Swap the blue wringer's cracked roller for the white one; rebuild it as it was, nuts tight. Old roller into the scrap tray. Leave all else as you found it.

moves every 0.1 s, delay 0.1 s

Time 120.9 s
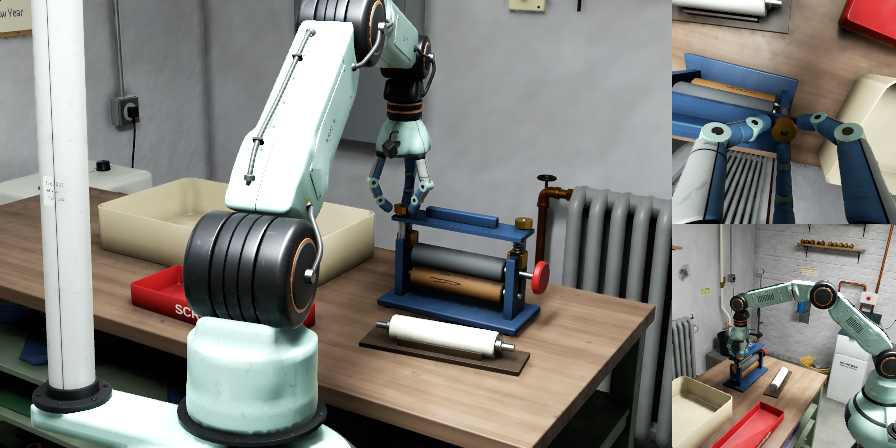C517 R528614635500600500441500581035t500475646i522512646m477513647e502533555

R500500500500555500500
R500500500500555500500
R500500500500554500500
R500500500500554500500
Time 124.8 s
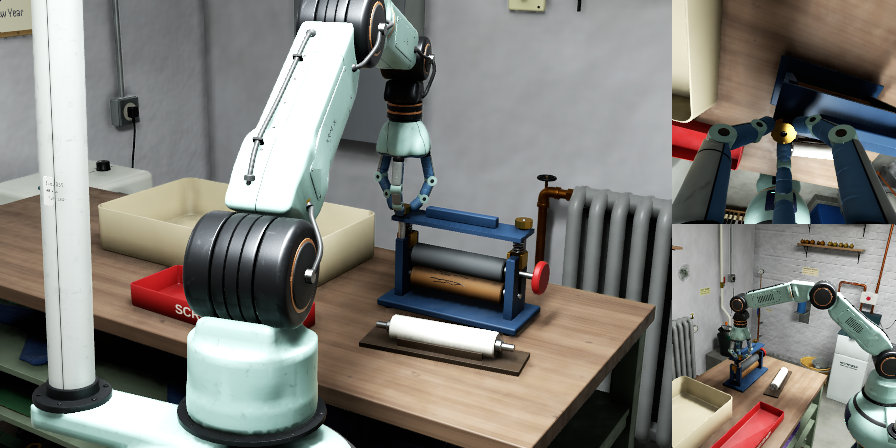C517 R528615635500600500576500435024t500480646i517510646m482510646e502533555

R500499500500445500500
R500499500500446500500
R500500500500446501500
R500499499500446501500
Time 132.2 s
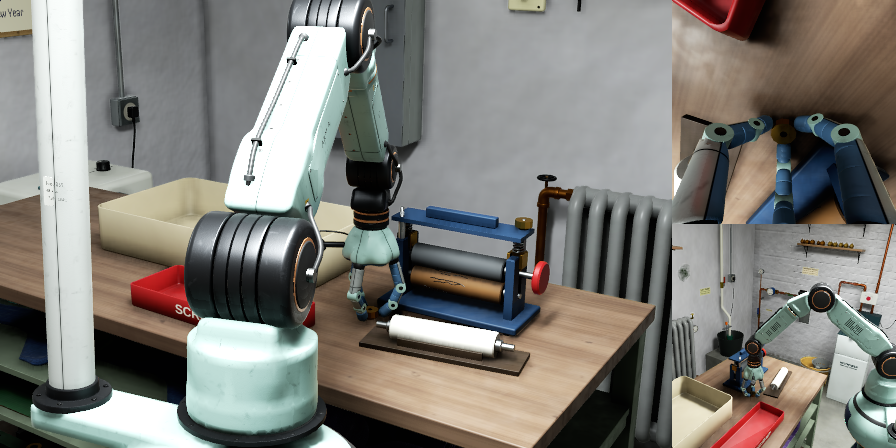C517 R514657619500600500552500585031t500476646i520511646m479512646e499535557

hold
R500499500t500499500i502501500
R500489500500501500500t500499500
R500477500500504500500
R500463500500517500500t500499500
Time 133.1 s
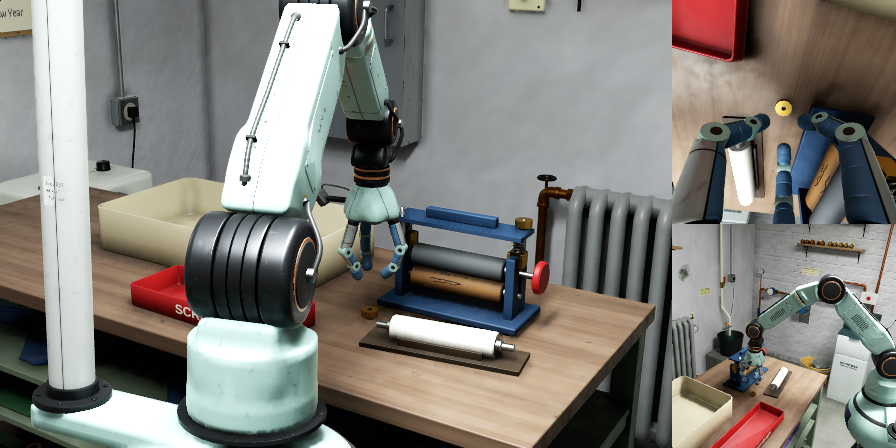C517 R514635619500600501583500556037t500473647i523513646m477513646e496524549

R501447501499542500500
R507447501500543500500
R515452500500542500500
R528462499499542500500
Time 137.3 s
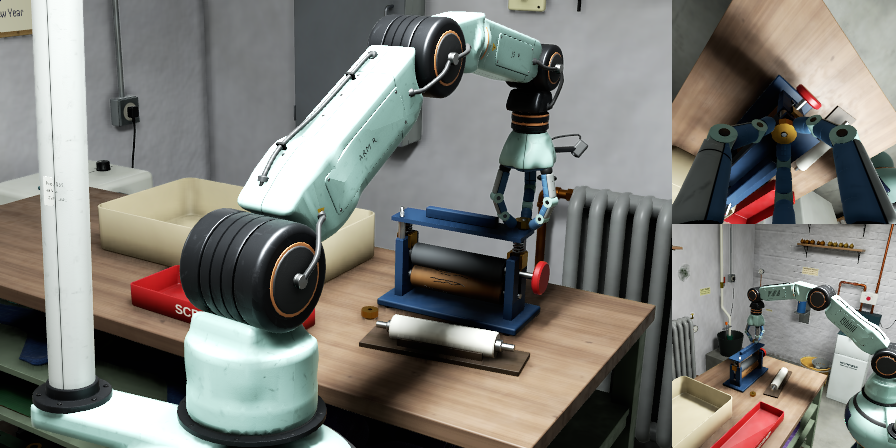C517 R577616617501600500473500404024t500480646i517510646m482510646e526541549

R500500500500448501500t500510496i490493495m513494494
R500500500501446500500t500511496i489492494m514493493
R500500500501445500500t500512495i487491493m516492492
R500500500500445500500t500513494i486490492m517491491
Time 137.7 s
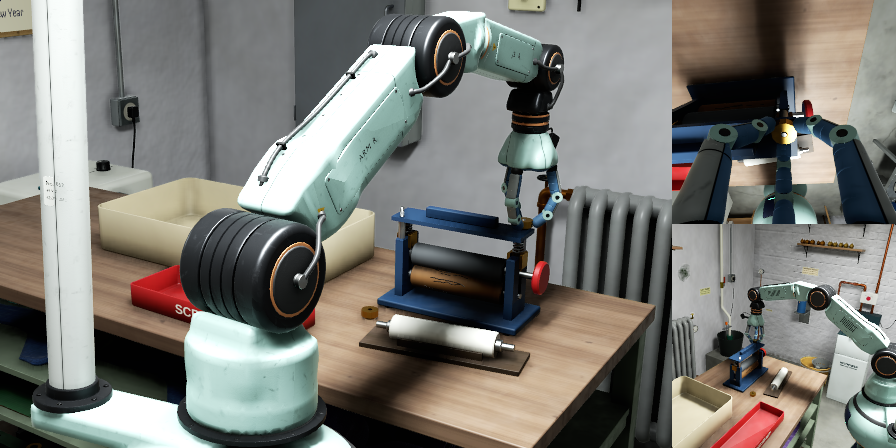C517 R577616617500600501549500413024t500481646i517511646m482510646e526541549

R500500500500446500500
R500500500500446500500
R500499500500445501500
R500499500500445501500
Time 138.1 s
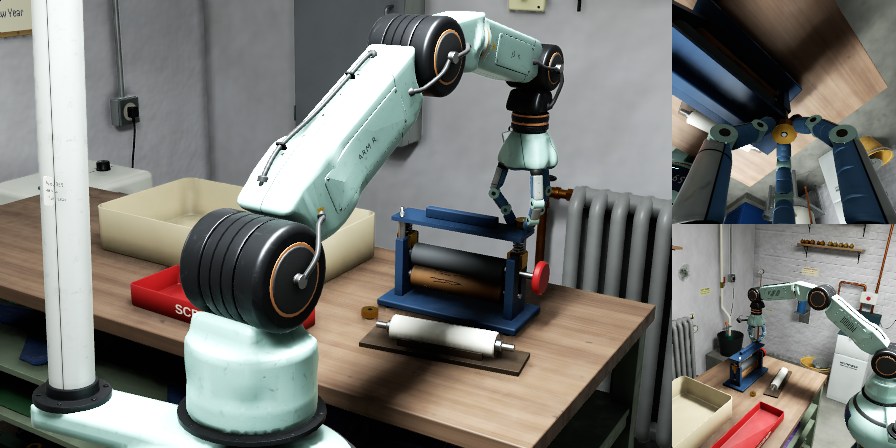C517 R577616617500600500598500478023t500481646i517510646m482510646e526541549

R500500500500446500500
R500500500500447500500
R500499500500445500500
R500500500500446500500
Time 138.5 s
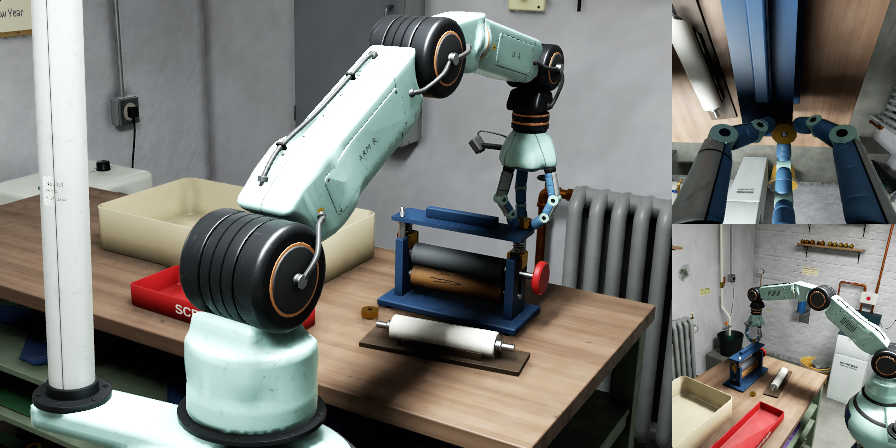C517 R577616617500600500583500556023t500481646i517510646m482510646e526542549

R500500500500446501500
R500499500500446501500i487489492m517492491
R500500500500446500500
R500500500500446500500
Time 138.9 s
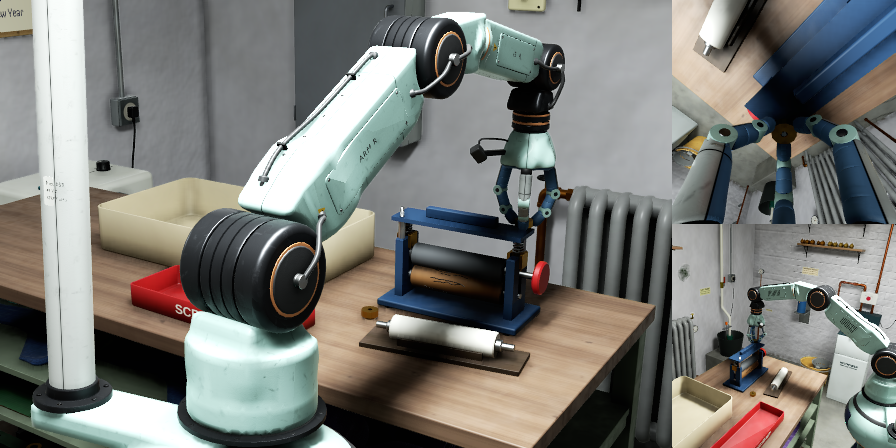C517 R577616617500600500515500599023t500481646i517510646m483510646e526542549

R500499500500445500500
R500499500500446501500
R500500500500446501500
R500500500500446500500
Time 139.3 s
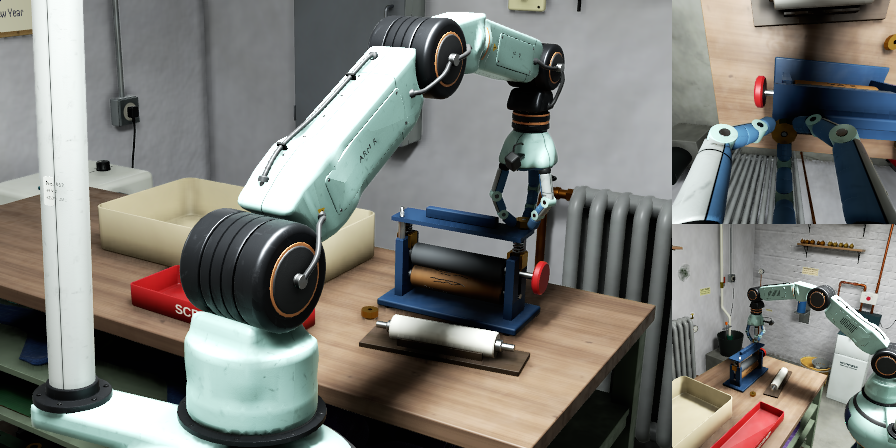C517 R577616617500600499437500578023t500481646i517510646m483510646e526542549

R499499500500445500500
R499499500500445500500
R500500500501446500500
R500499500500446501500
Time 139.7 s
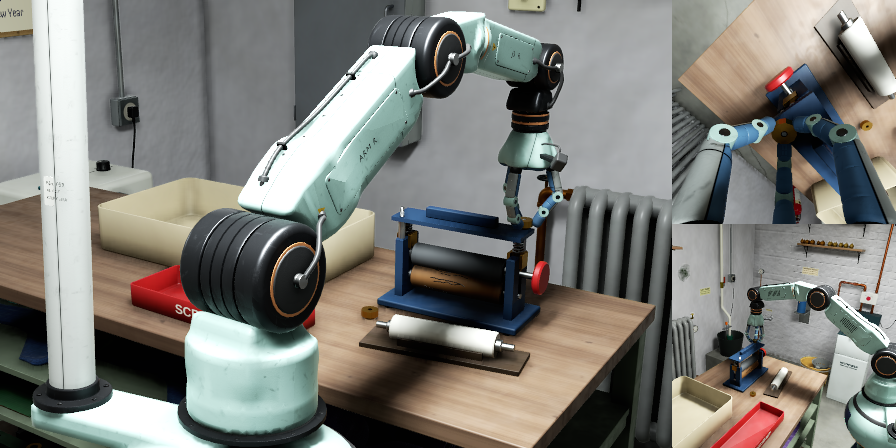C517 R577616617500600500400500505023t500481646i518510646m483510646e526542549

R500499500500447501500
R500500500500449500500
R499499500500466500500
R500499500500488500500
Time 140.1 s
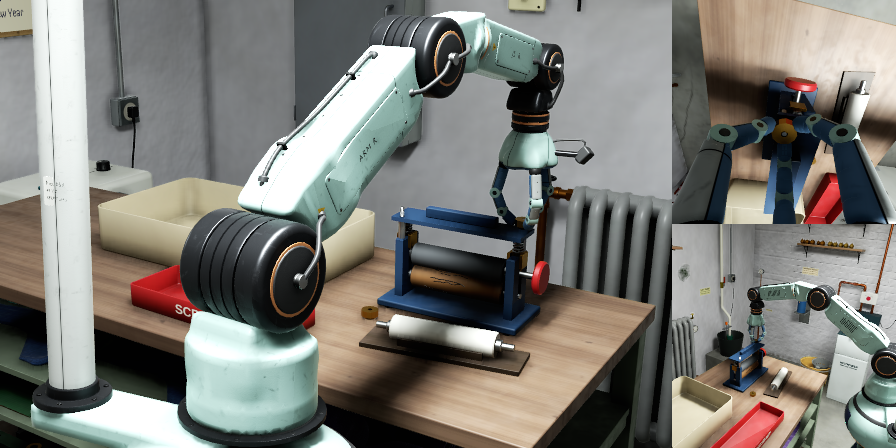C517 R577615617500600500424500435023t500481646i518509646m483510646e526542549

Rt500511495i487492493m514492493
Rt500509496i490493495m510493495
R500500500500500500500
hold
Rt500505498i494496497m506496497
R500500500500501500500t500501500i499500500m501500500
R500500500500504500500t500498500i502501500m499501500
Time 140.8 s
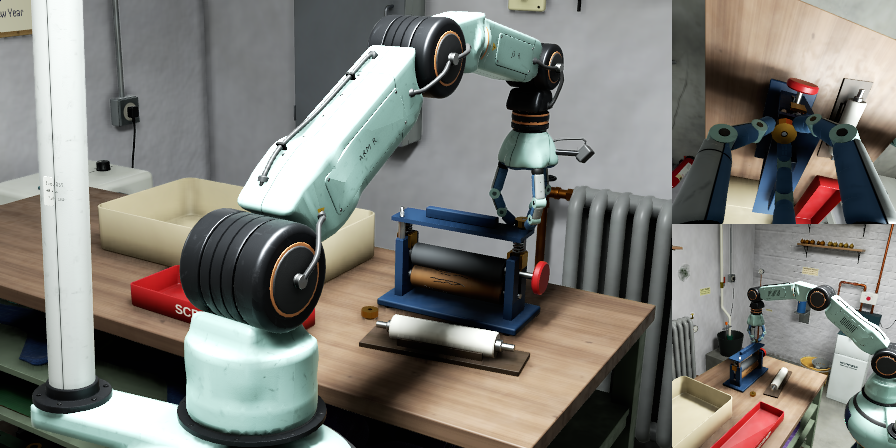C517 R577615617500600500427500432024t500480646i518510646m483510646e526541549

R500500500500511500500t500496500i503502500m497502500
R500500500500523500500i503502500m497502500
R500500500500539500500t500497500
R500500500500550500500t500498500m498501500
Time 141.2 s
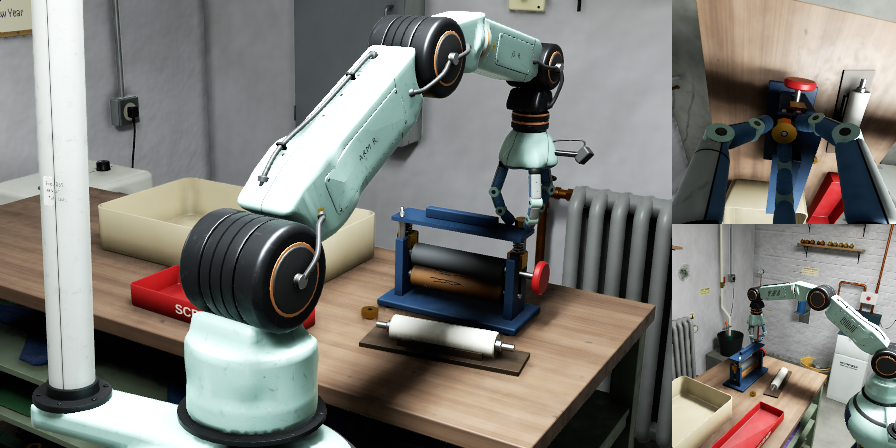C517 R577615617500600500416500446031t500477647i521511646m480512646e526541549

R500500500500554500500
R500500500500554500500t500499500m499500500
R500500500499554500500m499500500
R500500499499555500500
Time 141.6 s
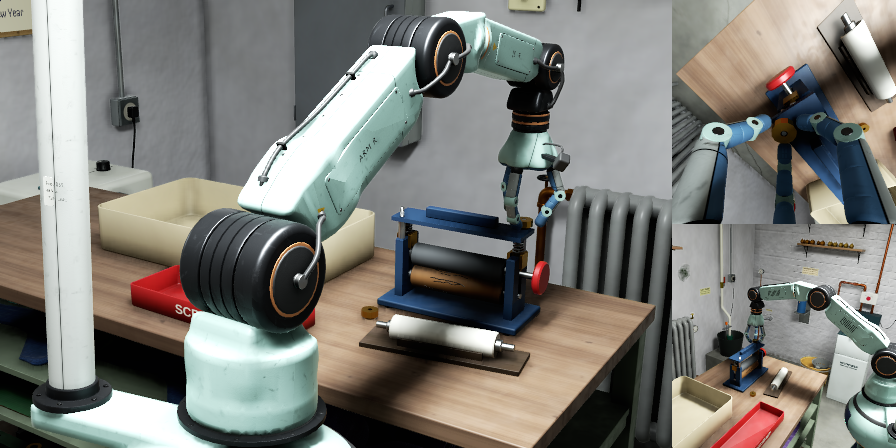C517 R577615617500600500402500522034t500475647i522512646m479513647e526541549

R500500500500555499500
R500500500500555499500i501501500
R500500500500555500500
R500500500500554500500
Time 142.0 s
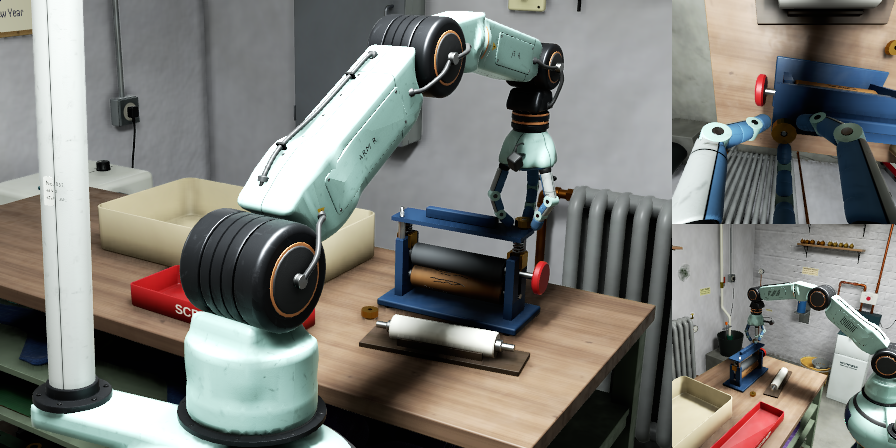C517 R577615617500600500460500592035t500474647i522512646m478513647e526541549

R500500500500554500500
R500500500500554500500
R500500500500554500500
R500500500500554500500
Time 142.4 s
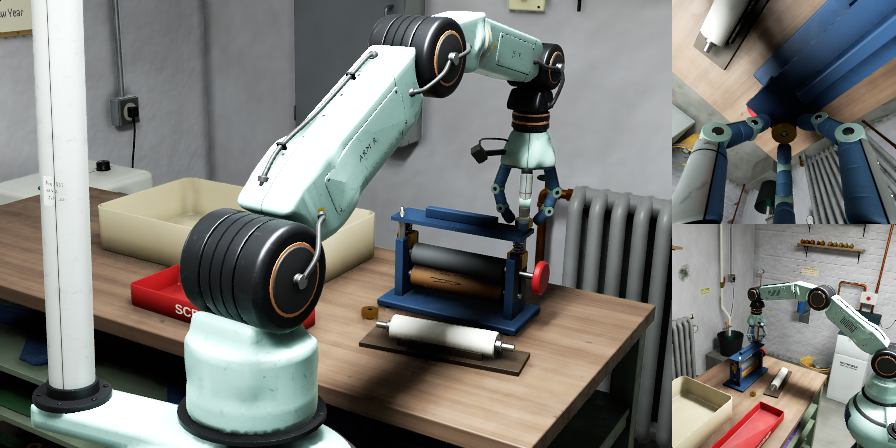C517 R577615617500600500531500595035t500474647i522513646m478513647e526541549

R500500500500555500500
R500500500500555500500
R500500500500554500500
R500500500500554500500
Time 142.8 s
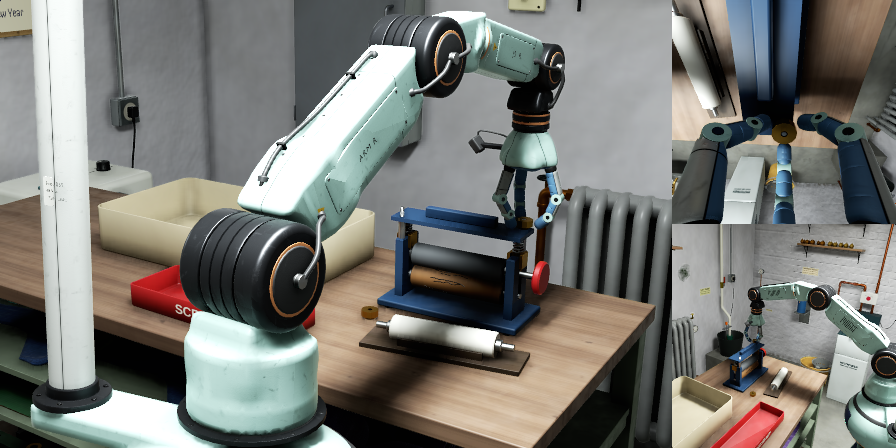C517 R577615617500600500591500541036t500474647i522513646m478513647e526541549

R500500500499555500500
R500500500499553500500
R500500500500555499500
R500500500500555499500
